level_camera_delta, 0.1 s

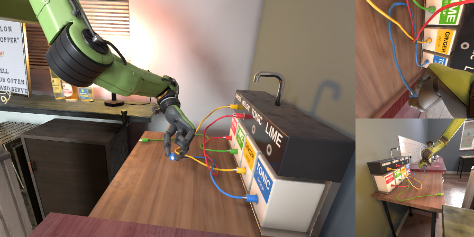R -1 261 434, -27 51 -82, 92 37 -8, 4, tips 15 34 124, 15 62 125, 7 45 63, -10 43 56. Base. Camera 393, 2 34 94, 100 -5 0

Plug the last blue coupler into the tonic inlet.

R526487492493474512496t501514495i502485495m500500500r500500500
